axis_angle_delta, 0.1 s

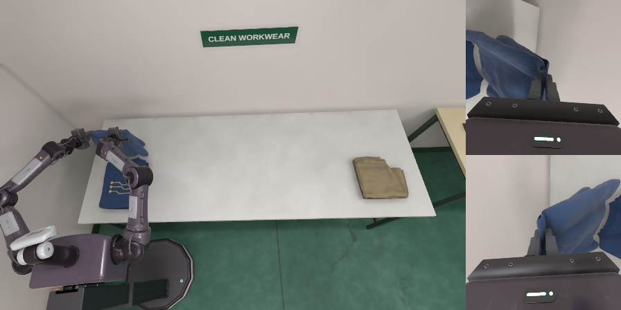R 747 -43 350, 76 10 -64, -64 1 -77, 8. L 765 133 350, 76 -12 -64, 64 0 76, 8. Base. Camera -76 -675 1554, 44 -1 -90, -11 -99 -4

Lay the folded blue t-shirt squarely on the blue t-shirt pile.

right position: -1.8 0.2 -0.8; rotation: 0.05 0.14 0.99 0.9; gripper: 0.8
left position: -1.8 0.3 -0.8; rotation: 0.71 0.70 -0.09 0.1; gripper: 0.8
